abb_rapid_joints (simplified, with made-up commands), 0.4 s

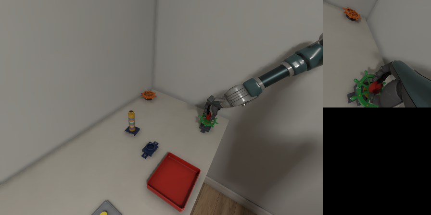R joints 52 115 -95 117 -144 50 -68, 241 -591 86, 1 0 -100, 26 -96 0, 24, tips 15 27 124, 24 66 125, 6 67 125, -10 42 56, -22 42 51. Torso joints 705. Base. Camera 490 15 567, 1 -80 -60, -100 -6 7
MoveAbsJ [51.5,114.5,-94.7,116.7,-143.8,50.3,-68.2], v10, fine, tool0;
g_MoveTo 24.3;
Set_thumb [15.4,27.0,124.3];
Set_index [23.7,65.8,124.8];
Set_middle [5.9,66.8,125.1];
Set_ring [-9.7,41.8,56.3];
Set_little [-21.7,41.7,50.6];
Set_torso [705.4];
Set_base [0.0,0.0,0.0];

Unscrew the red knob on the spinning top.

MoveAbsJ [54.5,107.0,-90.2,112.6,-129.3,74.1,-50.6], v80, fine, tool0;
g_MoveTo 38.1;
Set_thumb [15.3,18.6,124.3];
Set_index [23.7,74.5,124.9];
Set_middle [5.9,75.0,125.2];
Set_ring [-9.7,40.5,58.2];
Set_little [-21.7,40.7,52.6];
Set_torso [702.7];
Set_base [-0.1,0.1,0.0];
